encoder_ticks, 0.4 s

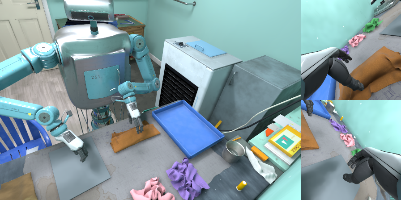R joints 76 71 -92 127 39 -44 50, 448 -237 113, 8 4 -100, 90 42 9, 30, tips 15 24 124, 21 69 125, 4 69 125. L joints 22 23 -60 132 -21 -94 59, 388 72 78, 24 0 -97, -97 0 -24, 85, tips 15 4 125, 21 -97 125, 4 -97 125. Torso joints 317. Base. Camera 945 -253 814, -62 46 -64, 53 84 9
2915,2855,997,3491,2494,1543,2616,30,15,24,124,21,69,125,4,69,125,2294,2304,1365,3545,1814,976,2717,85,15,4,125,21,-97,125,4,-97,125,317,0,0,2048

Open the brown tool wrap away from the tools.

2918,2843,995,3498,2508,1541,2597,48,15,15,124,21,78,125,4,78,125,2294,2347,1379,3567,1864,1016,2698,65,15,-8,125,21,-85,126,4,-84,125,317,0,0,2048
